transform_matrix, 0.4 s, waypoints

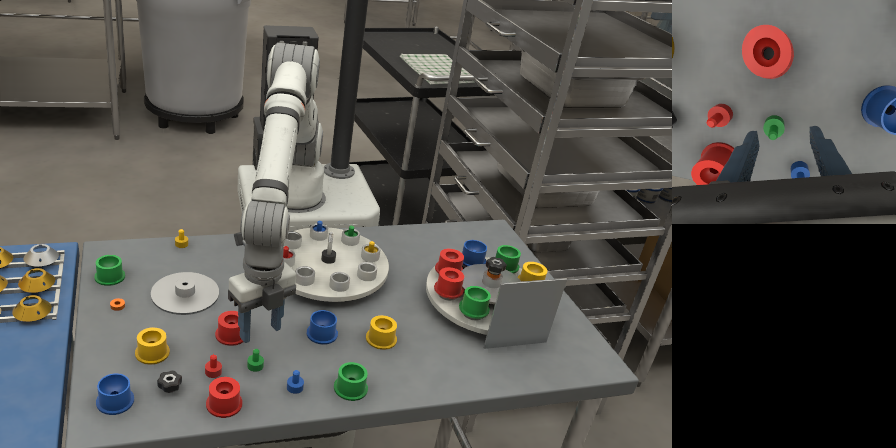R 666 -165 76, -1 1 -100, -41 91 1, 54. Base. Camera 1642 -316 912, -82 23 -52, 21 97 10
matrix: -0.914 -0.406 -0.007 0.666 -0.406 0.914 0.006 -0.165 0.004 0.009 -1.000 0.076; gripper: 0.054
base: 0.000 0.000 0.000

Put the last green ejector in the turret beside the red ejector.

matrix: -0.914 -0.406 0.001 0.682 -0.406 0.914 0.002 -0.175 -0.001 0.002 -1.000 0.060
